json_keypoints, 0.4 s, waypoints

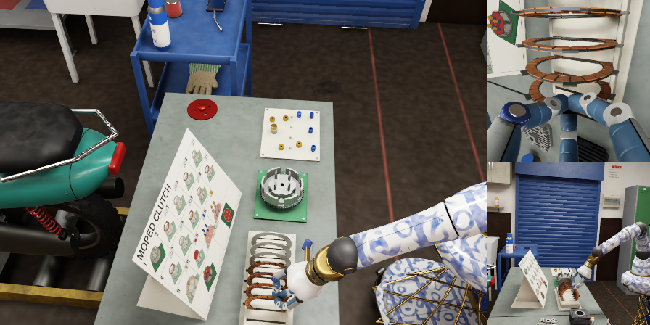R 689 131 118, 48 -12 -87, -61 67 -43, 1, tips 0 -8 146, 6 3 146, -9 5 148. Base. Camera 835 617 1212, -9 -64 -76, -99 15 -1
{"arm": {"points": [631.2, 145.4, 222.5, 695.4, 123.8, 122.9, 682.8, 137.6, 114.0], "thumb": [0.0, -7.7, 145.9], "index": [6.3, 2.6, 146.1], "middle": [-9.1, 5.4, 147.5]}, "base": [0.0, 0.0, 0.000]}

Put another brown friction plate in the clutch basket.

{"arm": {"points": [621.1, 147.8, 289.4, 684.9, 125.8, 189.6, 672.9, 139.2, 181.0], "thumb": [0.0, 2.1, 141.1], "index": [-7.0, -4.0, 137.9], "middle": [7.2, -3.9, 137.6]}, "base": [-0.1, 0.1, 0.000]}
